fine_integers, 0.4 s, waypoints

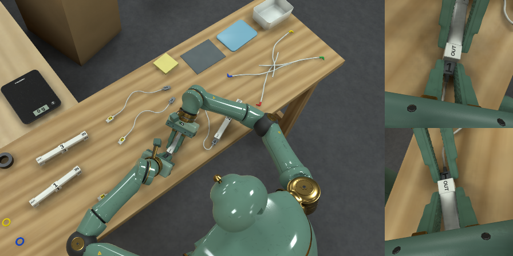R 584 -16 24, -32 65 -69, 90 44 0, 21. L 564 25 21, 29 -60 -75, -90 -43 -1, 16. Camera 53 352 1414, 36 -30 -88, -56 -82 6
58355,-1583,2415,-12707,-20421,-5441,2148,56388,2483,2102,22258,-14005,8548,1588

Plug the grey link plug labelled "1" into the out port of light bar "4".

58378,-1673,2349,-12731,-20454,-5403,4248,56451,2486,2129,22290,-14004,8528,3788
